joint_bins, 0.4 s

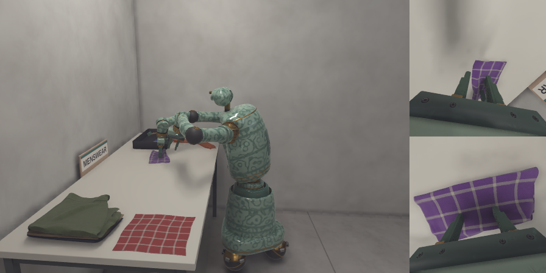R joints 116 -14 -97 49 -116 101 18, 619 112 802, 9 2 -100, 24 -97 0, 66. L joints 129 63 -90 132 121 -99 22, 502 223 889, 34 -13 -93, 93 23 30, 33. Torso joints 119. Base. Camera 18 2002 1436, 15 -96 -25, -99 -15 0

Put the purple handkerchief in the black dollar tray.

127 128 128 127 128 127 128 152 128 128 128 128 128 128 128 76 128 128 128 128
